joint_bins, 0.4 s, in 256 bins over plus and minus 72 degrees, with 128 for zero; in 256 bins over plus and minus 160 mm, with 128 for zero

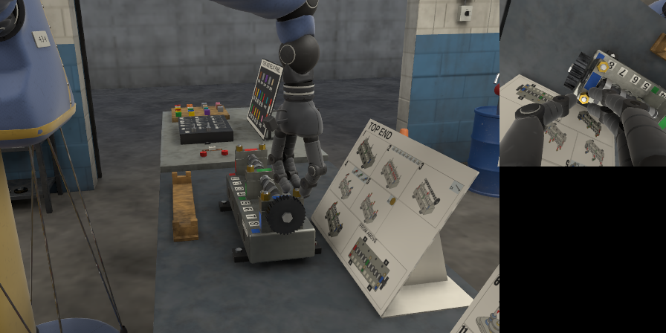R joints 111 57 -122 99 -74 9 12, 753 -481 184, 1 0 -100, -48 88 0, 18, tips 0 -21 177, 15 19 178, -15 19 178. Torso joints 742. Base. Camera 561 -1335 513, 10 94 -31, 99 -11 -2

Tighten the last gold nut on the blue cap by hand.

131 126 123 128 131 130 53 30 128 128 128 128 128 128 128 128 128 129 128 128 128
